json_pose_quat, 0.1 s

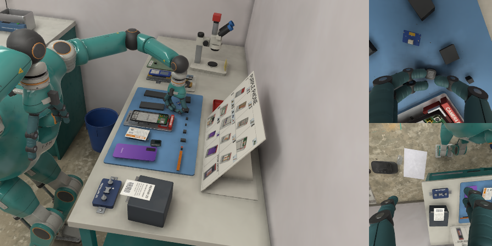R 308 -251 275, 0 0 -100, 0 100 0, 126, tips 0 -75 146, 12 74 147, -12 74 147. L 550 310 12, -2 2 -100, 84 -54 -3, 11, tips 0 15 129, 12 -15 131, -12 -11 129. Base. Camera 694 -777 782, -7 79 -60, 98 15 9
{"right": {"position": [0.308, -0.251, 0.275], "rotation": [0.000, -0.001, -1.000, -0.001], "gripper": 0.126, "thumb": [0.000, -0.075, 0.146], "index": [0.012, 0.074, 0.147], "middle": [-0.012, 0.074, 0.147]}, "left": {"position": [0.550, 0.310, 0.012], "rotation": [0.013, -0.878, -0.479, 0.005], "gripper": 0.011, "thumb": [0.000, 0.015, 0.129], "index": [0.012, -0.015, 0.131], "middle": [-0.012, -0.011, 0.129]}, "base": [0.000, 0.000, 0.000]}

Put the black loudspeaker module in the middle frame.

{"left": {"position": [0.546, 0.307, 0.036], "rotation": [0.015, -0.859, -0.512, 0.009], "gripper": 0.000, "thumb": [0.000, 0.013, 0.127], "index": [0.012, -0.012, 0.129]}}
